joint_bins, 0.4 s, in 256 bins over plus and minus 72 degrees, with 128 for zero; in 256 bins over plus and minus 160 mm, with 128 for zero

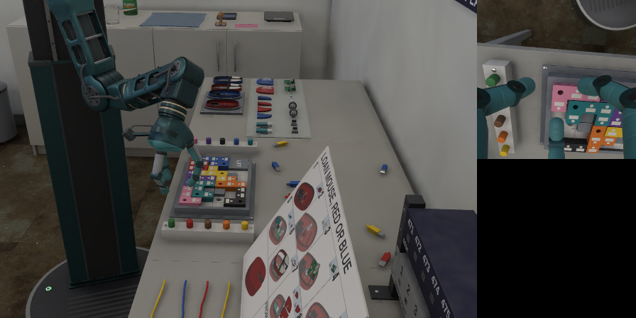R joints -42 12 104 -42 -107 -109, 397 188 85, 1 1 -100, -70 72 0, 54, tips 0 -35 152, 30 17 152, -31 18 152. Torso joints 724. Base. Camera 1410 22 687, -84 27 -47, 30 95 0

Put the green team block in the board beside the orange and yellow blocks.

129 129 126 129 129 128 92 128 128 128 128 128 128 128 128 128 128 158 128 128
